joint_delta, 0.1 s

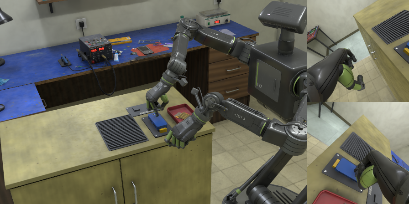R joints 117 31 -117 98 -104 60 -107, 569 -122 57, 0 0 -100, 100 -1 0, 0, tips 22 44 81, 17 47 124, 6 43 74, -10 40 66, -23 39 60. L joints 84 39 -71 96 63 -74 59, 581 126 58, -1 -22 -98, -100 1 0, 29, tips 16 -16 107, 16 -77 108, 6 -44 74, -10 -40 66, -21 -39 59. Torso joints 356. Base. Camera 1102 1204 918, -32 -81 -49, -92 39 -5

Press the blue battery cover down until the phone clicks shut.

R494500497503491496508500t500500500i500501501m500500500r500500500l500500500 L500500500500500500500501t499500500i500500500m500500500r500500500l499500500 B500500500
